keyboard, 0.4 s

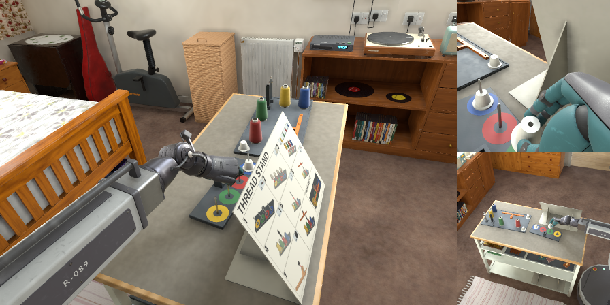R -52 587 693, -2 86 51, 100 -1 5, 24, tips 14 29 122, 23 67 123, 6 68 122, -8 28 65, -17 31 56. Base. Camera 703, -5 59 81, 100 8 0

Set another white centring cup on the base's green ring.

> f15 x15
